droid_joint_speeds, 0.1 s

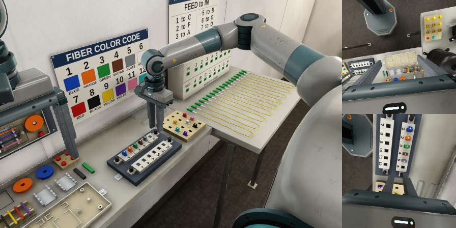R joints 98 37 -107 101 -86 77 -28, 614 -192 74, 0 0 -100, 100 2 0, 27. L joints 125 53 -98 122 119 -96 70, 453 260 316, 0 0 -100, 0 100 0, 128. Torso joints 749. Base. Camera 98 319 627, 54 -63 -56, -76 -65 0

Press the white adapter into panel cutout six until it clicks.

[0.10, 0.46, -0.11, 0.17, -0.01, 0.00, -0.30, 0.79, 0.01, 0.00, 0.00, -0.01, 0.01, -0.01, -0.01, 0.00, -0.005, 0.000, 0.000, 0.00]
